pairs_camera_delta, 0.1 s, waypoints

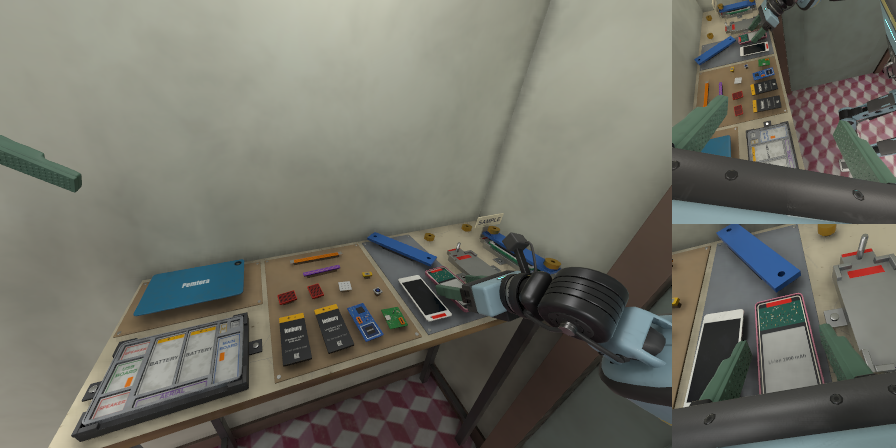R 257 130 506, -28 13 95, 94 -18 30, 71. L -253 1 177, 80 43 42, -3 73 -69, 110. Base. Camera 386, 0 -87 -49

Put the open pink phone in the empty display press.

R: position x=+0 y=-1 z=+0 rotation rx=-0.4 ry=+0.2 rz=-0.4 grip=-21 | L: position x=+0 y=+0 z=+0 | base forward=+0 left=+0 turn_left=+0.0
